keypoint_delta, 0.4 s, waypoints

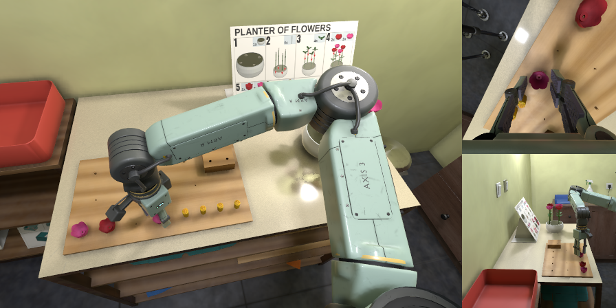R -145 583 233, 0 100 0, -71 0 70, 43. Base. Camera 629, 5 81 59, 100 -6 0

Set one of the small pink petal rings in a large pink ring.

R500500500488501512512501488 B500500500
